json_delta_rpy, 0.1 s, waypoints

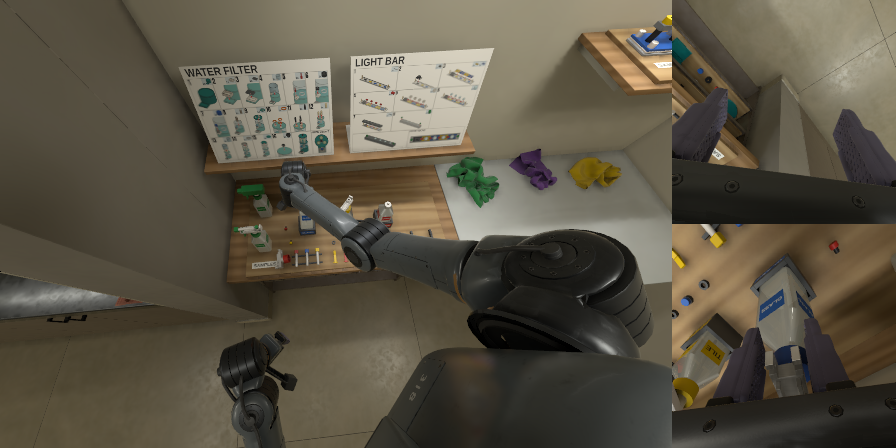R 598 -322 1062, 0 0 -100, 95 31 0, 36. L 310 91 1148, 0 0 -100, 0 100 0, 94. Base. Head -50 65. Camera 199 -47 1885, 28 -33 -90, -77 -64 0

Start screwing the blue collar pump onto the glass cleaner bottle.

{"right": {"position": {"x": -0.2, "y": 0.0, "z": 24.9}, "rotation": {"roll": 0.0, "pitch": 0.0, "yaw": 14.9}}, "left": {"position": {"x": 0.0, "y": -0.2, "z": -0.1}}, "base": {"forward": -0.2, "left": -0.2, "turn_left": 0.0}, "head": {"pan": 0.3, "tilt": 0.0}}
